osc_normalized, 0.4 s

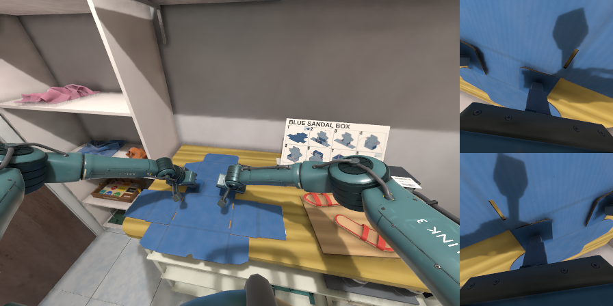R 574 90 23, 48 20 -85, -1 98 22, 0. L 569 254 22, 47 -19 -86, -1 98 -22, 0. Base. Head 9 35. Camera 115 13 545, 81 13 -58, 15 -99 0

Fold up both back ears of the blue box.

[0.001, -0.091, 0.250, -0.086, 0.005, -0.001, 1.00, -0.003, 0.097, 0.266, 0.101, 0.002, 0.001, 1.00, 0.002, 0.001, 0.000, 0.000, 0.000]
